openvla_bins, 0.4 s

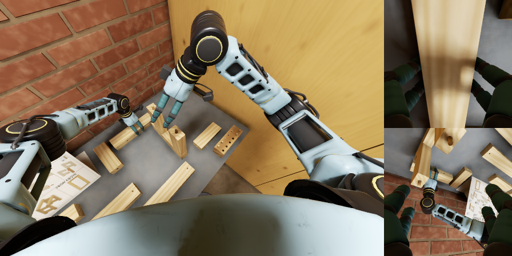R -79 -67 409, -49 42 76, -17 81 -56, 103, tips 19 -60 131, 19 59 132, -19 60 131, -19 -60 131. L -324 -2 773, 0 51 86, 73 58 -35, 56, tips 19 36 131, 19 -36 131, -19 -36 131, -19 36 131. Base. Camera 1450, 0 -51 -86

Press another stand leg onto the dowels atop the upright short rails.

130 129 124 128 126 125 236 128 128 128 128 128 128 128 128 128 128 128 128 128 126 124 128 128 128 93 128 139 134 128 115 140 128 115 140 128 141 140 128 128 128
